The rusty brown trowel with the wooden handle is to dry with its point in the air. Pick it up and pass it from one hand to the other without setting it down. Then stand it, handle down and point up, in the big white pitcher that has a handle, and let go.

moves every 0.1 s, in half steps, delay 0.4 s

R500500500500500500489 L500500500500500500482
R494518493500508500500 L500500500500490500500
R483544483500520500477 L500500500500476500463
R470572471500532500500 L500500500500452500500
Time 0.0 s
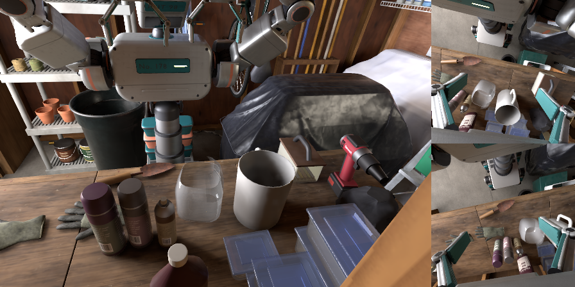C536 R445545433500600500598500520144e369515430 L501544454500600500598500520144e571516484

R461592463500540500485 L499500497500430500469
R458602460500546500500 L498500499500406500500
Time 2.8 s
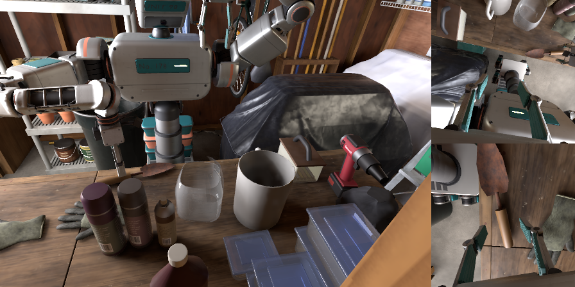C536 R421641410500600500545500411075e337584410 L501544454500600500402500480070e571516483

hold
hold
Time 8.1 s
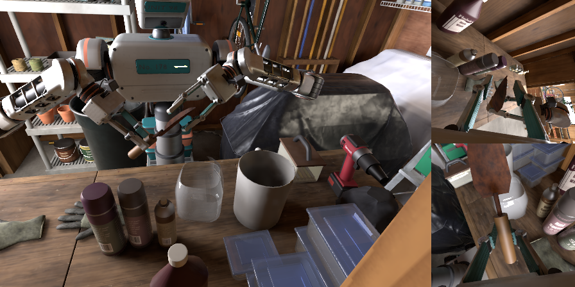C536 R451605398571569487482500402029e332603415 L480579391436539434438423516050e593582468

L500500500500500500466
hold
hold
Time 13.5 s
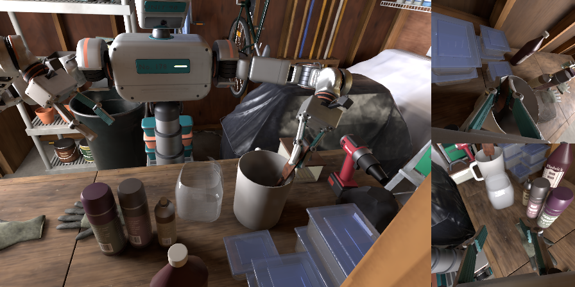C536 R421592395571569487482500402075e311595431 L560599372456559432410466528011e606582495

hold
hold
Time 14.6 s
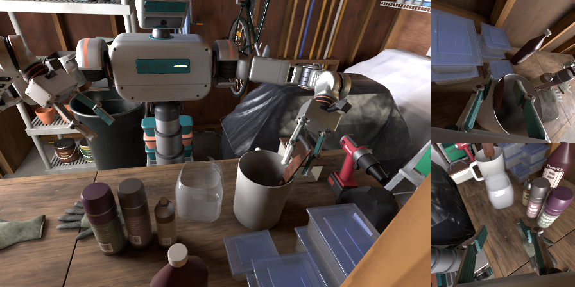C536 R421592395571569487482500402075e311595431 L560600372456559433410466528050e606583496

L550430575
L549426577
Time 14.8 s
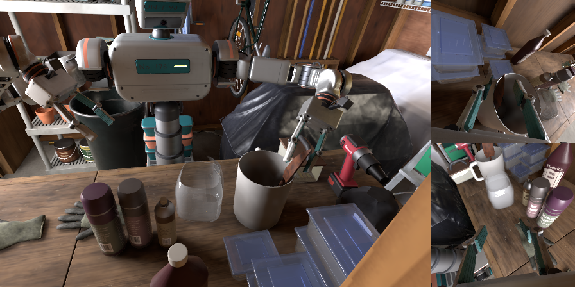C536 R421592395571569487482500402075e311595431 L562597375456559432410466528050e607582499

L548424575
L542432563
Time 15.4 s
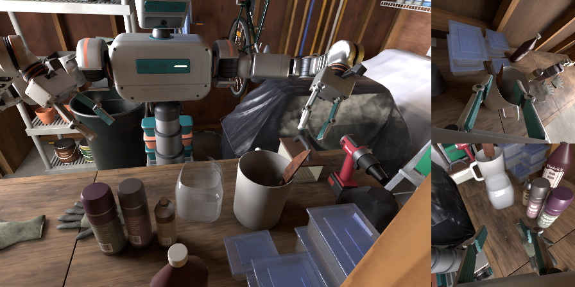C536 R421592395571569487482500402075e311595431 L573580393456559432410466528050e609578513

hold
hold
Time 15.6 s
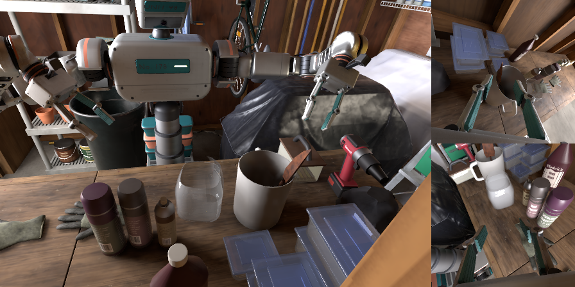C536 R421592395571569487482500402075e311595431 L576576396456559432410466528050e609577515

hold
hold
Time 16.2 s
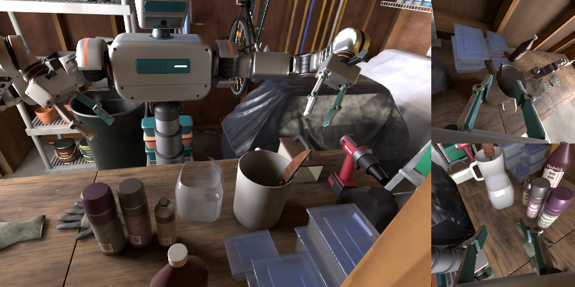C536 R421592395571569487482500402075e311595431 L576576397456559432410466528050e609577515

hold
hold
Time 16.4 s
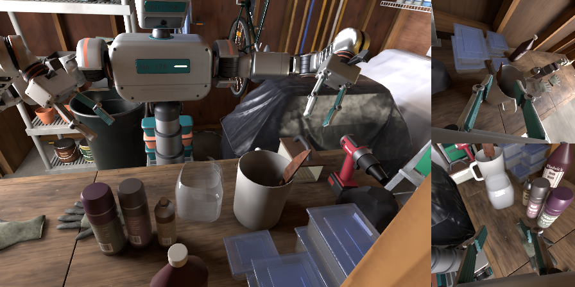C536 R421592395571569487482500402075e311595431 L576576397456559433410466528050e609577515

hold
hold
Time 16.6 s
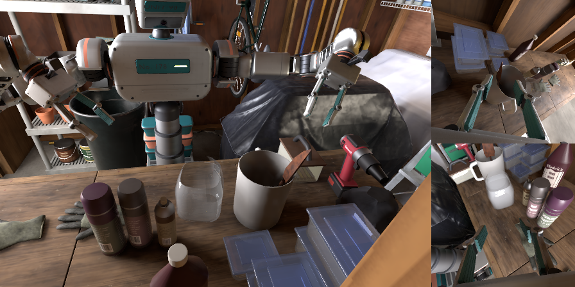C536 R421592395571569487482500402075e311595431 L576576397456559433410466528050e609577515

done
